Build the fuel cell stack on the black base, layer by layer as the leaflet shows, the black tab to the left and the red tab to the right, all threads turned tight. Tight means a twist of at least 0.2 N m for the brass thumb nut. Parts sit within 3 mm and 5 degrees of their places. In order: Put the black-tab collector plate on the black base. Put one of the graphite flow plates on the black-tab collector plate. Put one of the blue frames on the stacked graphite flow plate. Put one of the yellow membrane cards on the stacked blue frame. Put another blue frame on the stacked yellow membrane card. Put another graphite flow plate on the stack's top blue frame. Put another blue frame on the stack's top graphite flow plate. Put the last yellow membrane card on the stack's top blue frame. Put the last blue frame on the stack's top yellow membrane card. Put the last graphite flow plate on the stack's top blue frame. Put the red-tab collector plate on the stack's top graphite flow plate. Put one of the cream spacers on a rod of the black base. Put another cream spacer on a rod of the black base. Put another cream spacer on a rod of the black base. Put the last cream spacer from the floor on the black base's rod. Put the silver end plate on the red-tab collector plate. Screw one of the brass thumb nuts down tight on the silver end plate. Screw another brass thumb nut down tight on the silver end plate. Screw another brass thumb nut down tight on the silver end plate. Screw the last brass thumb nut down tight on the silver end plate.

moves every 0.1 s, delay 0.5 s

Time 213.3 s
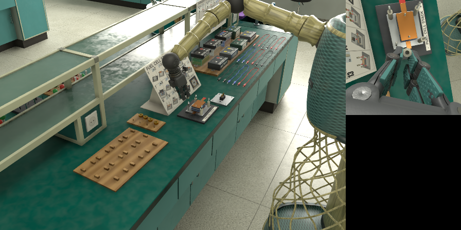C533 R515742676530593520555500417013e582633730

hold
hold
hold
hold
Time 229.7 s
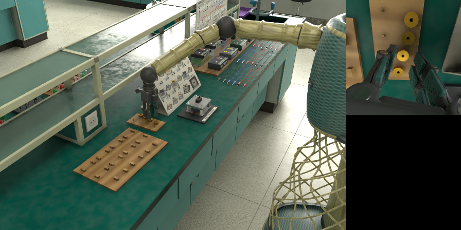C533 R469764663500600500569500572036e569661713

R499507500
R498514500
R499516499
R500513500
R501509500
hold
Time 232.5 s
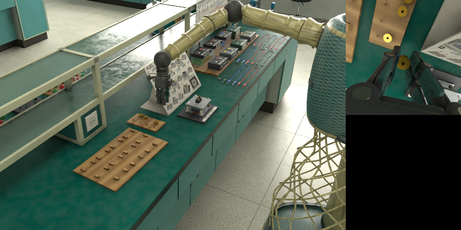C533 R489745667499600500539501592021e580646731

R552501509501472499500
R549501508501474499500
R539502506500480499500
R527503504500486499500
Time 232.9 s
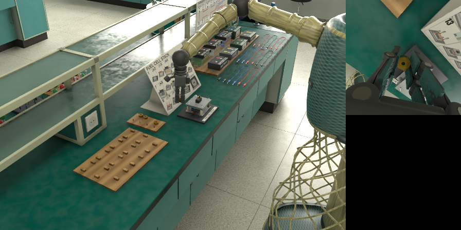C533 R512745671499600500498500600021e593643746

R514502501500492499500
hold
hold
R500500500
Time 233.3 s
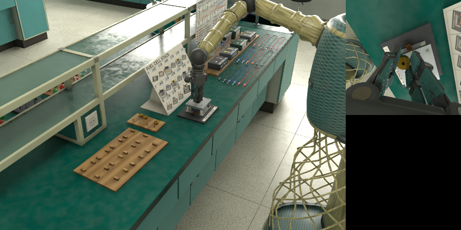C533 R534745675499600500459499591021e606641758

R500501500
R500506499500499500500
R500512499500497500500
R500514499e497509499
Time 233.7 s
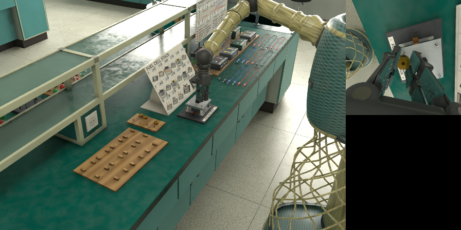C533 R539745676500600500451500587021e610641762

R500513500e498509500
R500510500
R501508499
R501507499
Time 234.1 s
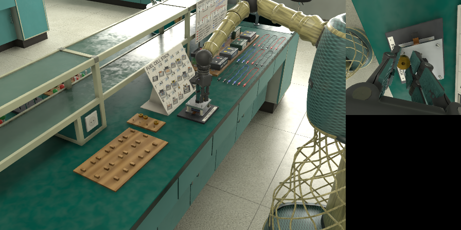C533 R539747676500600500450500586021e610642761

R500506499
R500504500
R500502500500504500500
R500501500500521500500
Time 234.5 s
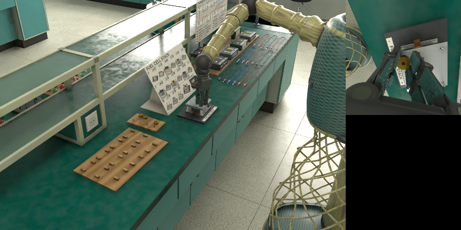C533 R539753676500600500448500586021e608645761

R500500500501539500500
R500500500501548500500e501502501
R500500500500550500500
R500500500500549500500
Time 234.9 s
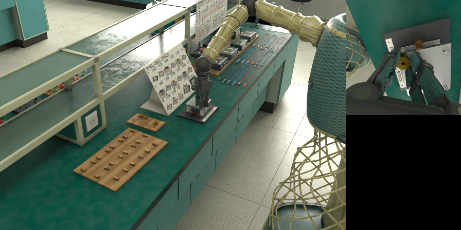C533 R539755675500600499449501586021e608646760

R500500500500549500500e501502502
R500500500500549500500
R500500500500550500500
R500500500500549500500e501503501
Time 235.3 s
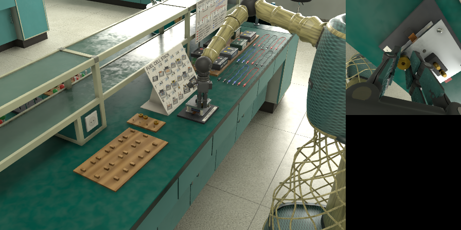C533 R539756675500600500506500600021e608646760

R500500500500549500500
R500499500500549500500
R500499500500550500500e501502501
R500499500500550500500
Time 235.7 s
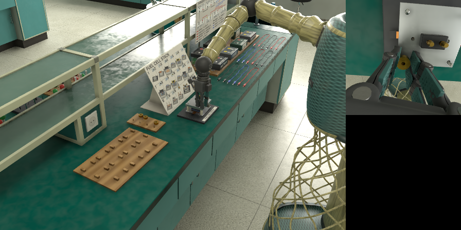C533 R539756675500600500573500568021e608647761

R500499500500549500500
R500499500500549500500e501501501
R500499500500549500500
R500499500500549500500e501503501
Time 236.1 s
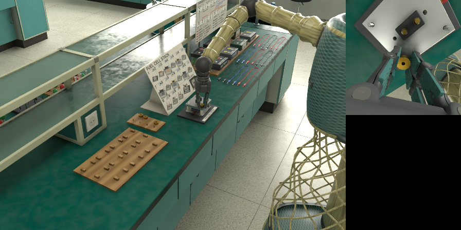C533 R539756675500600500600500499021e608648761

R500499500500549500500
R500499500500550500500
R500499500500550500500e501503501
R500499500500549500500
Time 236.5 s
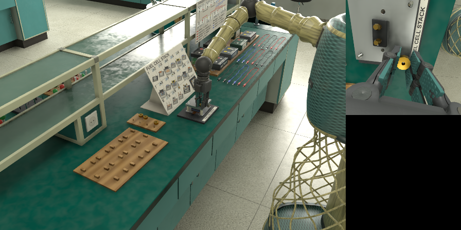C533 R539756675500600500571500430021e608649761

R500499500500549500500
R500499500500550500500e501502501
R500499500500549500500
R500499500500549500500
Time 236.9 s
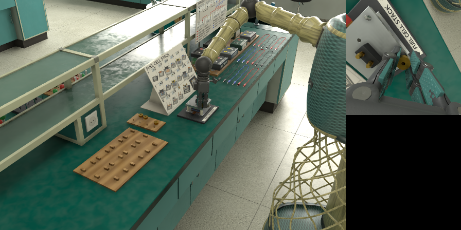C533 R539756675500600500503500400021e608649761

R500499500500550500500e501503501
R500499500500549500500
R500499500500549500500
R500499500500540500500
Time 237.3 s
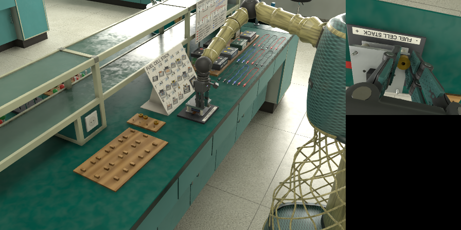C533 R539756675500600500433500425021e609651762

R500499500500520500500
hold
hold
R500499500500500500510
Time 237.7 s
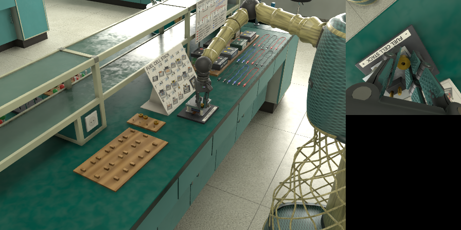C533 R539756675500600500400500492021e609651762

R500499500500500500508
hold
hold
R500500499500497500500
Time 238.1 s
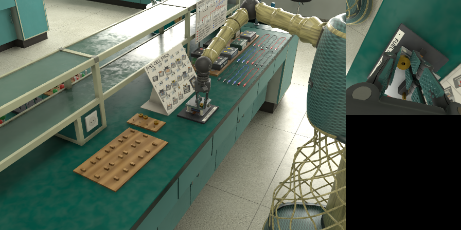C533 R539756675500600500402500519021e609651762

R500500499500481500500e500502500
R501500500500462500500
R501500500500452500500
R500499499500451500500e499498499
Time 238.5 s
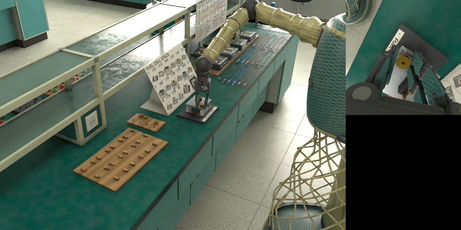C533 R539756676500600500402500519029e609651762

R500499499500451500500
R500500500500451500500
R500500500500450501500e501499501
R500500499500450501500
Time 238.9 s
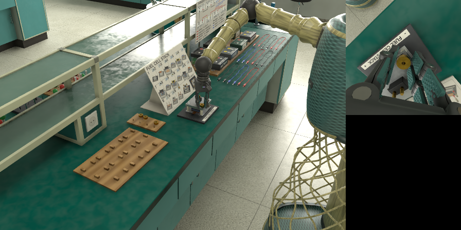C533 R539756676500600500402500480029e609651762

R500500499500451500500
R500499499501451500500e499499499
R500499499501451500500
R501500500500451500500
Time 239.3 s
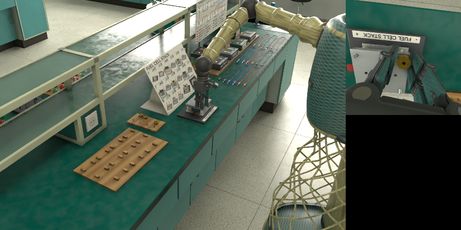C533 R539756676500600500443500418029e609650762

R500499500500451500500
R500499500500451500500e501500501
R500500499500451500500
R500500499500451500500
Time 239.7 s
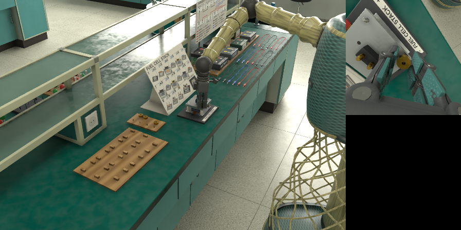C533 R539756675500600500516500401029e608650761

R500500499501450500500
R500499500501450500500e500500500
R500499499500451500500
R501500500500451499500
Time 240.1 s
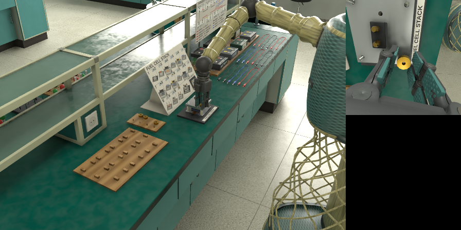C533 R539756676500600500579500439029e608649761

R500500500500451500500
R500499499500451500500e501500501
R500499499500451500500
R500500499500451500500
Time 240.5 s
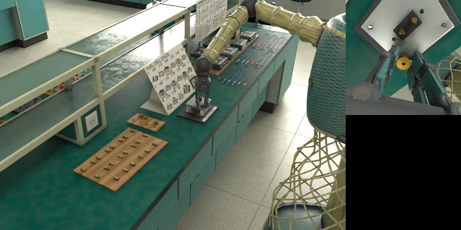C533 R539756675500600500599500511029e608648761

R500500499500451500500
R500500500501450500500e500500500
R501500500501450500500
R501500500500451500500
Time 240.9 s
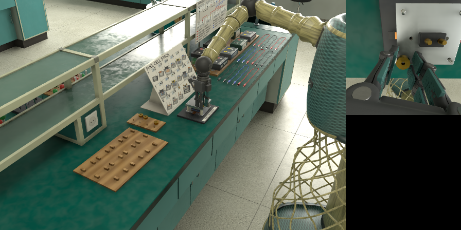C533 R539756675500600500565500576029e608647761

R500499499500459500500
R500499499500478500500
hold
hold
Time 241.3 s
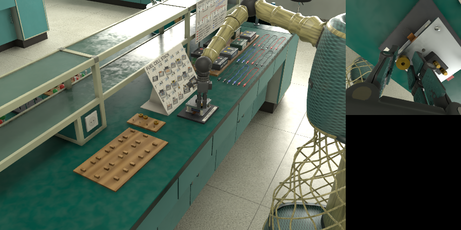C533 R539756676500600500494500600029e608647760

R500500500500501500488
hold
hold
hold
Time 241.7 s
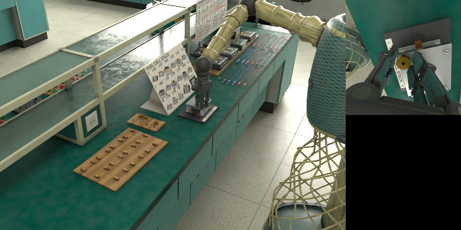C533 R539756675500600500448500585029e607646760

R500499500500507500500
R500499500500527500500e500503500
R500499500500543500500
R500499500500549500500
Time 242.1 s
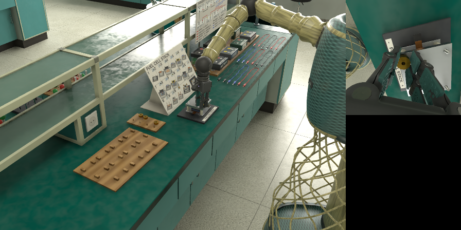C533 R539756675500600500449500586021e607646760

R500499500500550500500e500502500
R500499500500549500500
R500499500500549500500
R500499500500549500500e501503501
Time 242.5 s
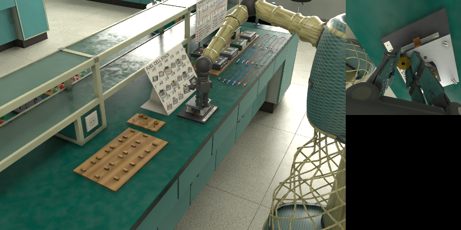C533 R539756675500600500474500597021e608646760

R500499500500550500500
R500499500500550500500
R500499500500549500500e500502500
R500499500500549500500
